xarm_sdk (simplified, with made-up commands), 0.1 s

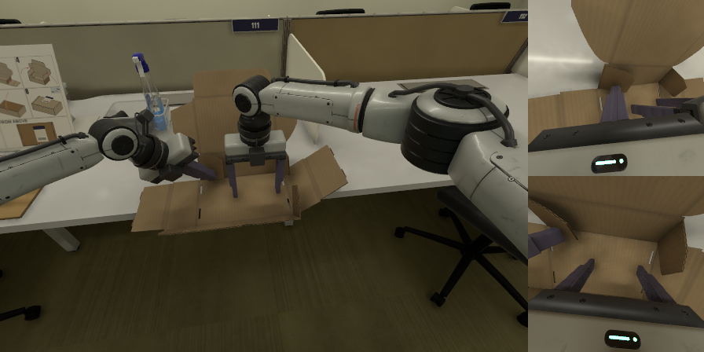R 568 -46 765, 1 0 -100, 1 -100 0, 100. L 620 75 783, 39 -50 -77, 0 -84 55, 0. Base. Camera 148 -11 1225, 71 -9 -70, -13 -99 0
right.set_servo_cartesian([568.4, -45.6, 764.8, 180.0, -0.3, 0.4])
right.set_gripper_position(667)
left.set_servo_cartesian([620.1, 74.6, 782.8, 144.7, -18.9, 13.2])
left.set_gripper_position(0)
base.move(0.0, 0.0, 0.0)

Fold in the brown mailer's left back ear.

right.set_servo_cartesian([568.4, -45.6, 749.8, 180.1, -0.2, 0.4])
left.set_servo_cartesian([629.4, 72.1, 779.6, 144.4, -21.0, 14.3])
